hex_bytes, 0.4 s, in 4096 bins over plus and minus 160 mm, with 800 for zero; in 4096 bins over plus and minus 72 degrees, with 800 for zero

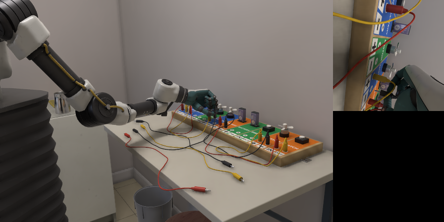R 177 333 1084, 73 48 -49, 58 -4 81, 1, tips 18 34 106, 19 56 108, 7 44 66, -10 42 59, -21 41 53. Base. Camera 1261, -1 28 96, 100 5 0

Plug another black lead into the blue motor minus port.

87780082180E8017E6FF4800800800800800800800800800800800800800800800800800800
